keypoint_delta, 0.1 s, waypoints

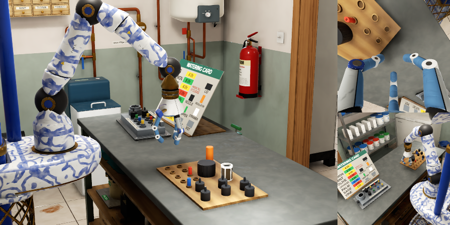R 0 524 1650, 0 100 1, -57 -1 82, 49, tips 0 -32 147, 28 16 147, -28 16 147. Base. Camera 620, 0 25 97, 100 2 0

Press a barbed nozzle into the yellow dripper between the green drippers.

R520504441498500502503501495i500500500m500500500 B500500500
